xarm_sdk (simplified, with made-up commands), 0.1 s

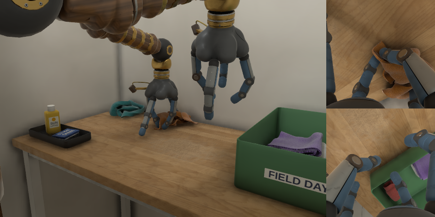R 487 -240 200, 29 11 -95, 18 -98 -6, 37, tips 0 -12 179, 72 0 179, 0 45 179, -90 0 179. L 680 49 21, 0 1 -100, 1 100 1, 3, tips 0 10 179, 129 0 171, 0 -12 181, -117 0 176. Base. Camera -181 -481 339, 83 50 -25, 52 -86 0
right.set_servo_cartesian([486.7, -239.6, 200.4, -176.5, -17.8, 9.2])
right.set_gripper_position(163)
right.move_thumb(0.0, -12.5, 179.1)
right.move_index(72.4, 0.2, 178.7)
right.move_middle(0.1, 44.6, 179.1)
right.move_ring(-90.1, 0.1, 179.3)
left.set_servo_cartesian([680.1, 48.7, 20.6, 179.6, 0.1, 179.6])
left.set_gripper_position(12)
left.move_thumb(0.0, 10.0, 179.2)
left.move_index(128.8, 0.1, 171.2)
left.move_middle(0.4, -12.4, 180.8)
left.move_ring(-116.7, 0.2, 176.4)
base.move(0.0, 0.0, 0.0)

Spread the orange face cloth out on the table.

right.set_servo_cartesian([486.8, -239.5, 200.3, -176.5, -17.7, 9.2])
right.move_thumb(0.0, -12.2, 179.0)
right.move_index(72.0, 0.2, 178.7)
right.move_middle(0.1, 45.2, 178.7)
right.move_ring(-89.7, 0.1, 179.4)
left.set_servo_cartesian([678.4, 48.8, 22.5, 179.7, 0.0, 179.6])
left.set_gripper_position(0)
left.move_thumb(0.0, 2.1, 175.0)
left.move_index(129.2, 0.2, 170.6)
left.move_middle(0.4, 1.6, 172.5)
left.move_ring(-115.5, 0.2, 176.9)
base.move(0.0, 0.2, 0.0)
